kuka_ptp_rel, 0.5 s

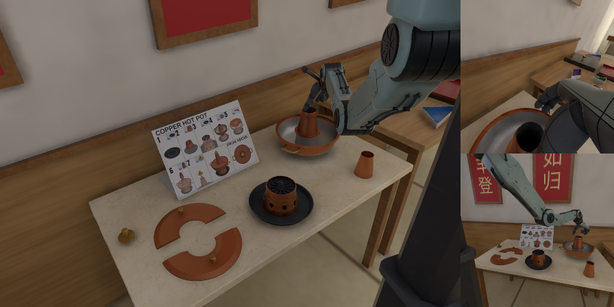R joints 22 39 58 -2 -53 41, 829 -259 242, 34 26 -90, 60 -80 -1, 92, tips 19 1 148, 31 112 150, 9 112 150, -13 48 79. Torso joints 740. Base. Camera -330 457 911, 79 -22 -57, -31 -95 -6

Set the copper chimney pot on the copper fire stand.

PTP_REL {A1 0.14, A2 0.80, A3 -2.45, A4 0.07, A5 1.62, A6 -0.08}
